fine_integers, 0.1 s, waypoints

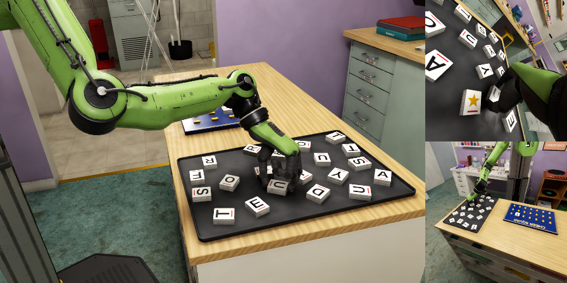R 397 -530 899, -25 -15 -96, 52 -85 0, 23, tips 15 21 125, 15 73 125, 6 44 74, -10 40 66. Base. Camera -50 -957 1344, 49 73 -48, 81 -58 -7
39743,-53027,89928,29219,8194,-4388,2253,1499,2097,12451,1482,7339,12535,624,4360,7388,-1031,4043,6629,0,0,0

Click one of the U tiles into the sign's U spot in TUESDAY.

39743,-53051,90308,29217,8185,-4395,753,1599,3197,12251,1682,6239,12335,625,4360,7088,-1031,4043,6329,0,0,-8
